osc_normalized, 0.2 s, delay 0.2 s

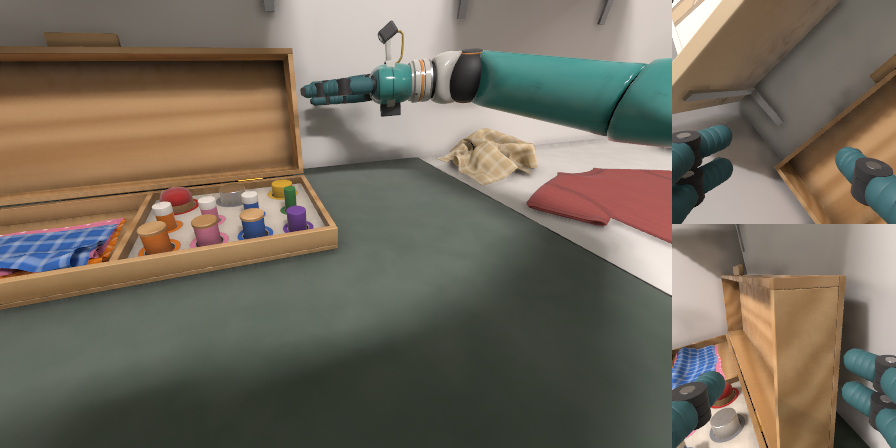R 660 -213 158, 44 89 -10, 88 -45 -13, 75, tips 0 -47 146, 12 46 147, -12 45 147. L 506 256 250, 97 -4 25, 15 -70 -70, 66, tips 0 42 146, 12 -41 147, -12 -41 147. Base. Head -24 30. Camera 183 -37 209, 79 -35 -50, -41 -91 0

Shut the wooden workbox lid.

[0.000, 0.000, 0.000, 0.000, 0.000, 0.000, -0.20, 0.000, 0.000, 0.000, 0.000, 0.000, 0.000, 0.000, 0.000, 0.000, 0.000, 0.000, 0.000, 0.000, 0.000, 0.000, -0.05, 0.000, 0.000, 0.000, 0.000, 0.000, 0.000, 0.000, 0.000, 0.000, 0.000, 0.000, 0.000, 0.000, 0.000]
